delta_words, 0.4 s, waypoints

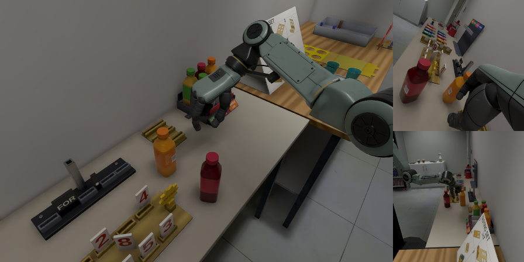R 37 447 516, -11 99 -10, -90 -14 -40, 19, tips 19 29 149, 20 83 150, 8 52 89, -14 48 80. Base. Camera 606, 1 68 74, 100 -2 0

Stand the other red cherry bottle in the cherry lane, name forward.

R right 1 down 7 near 30 tipnear 7 cw 1 tipright 2 open 1t500500500i500500500m499501500r500500500 B500500500
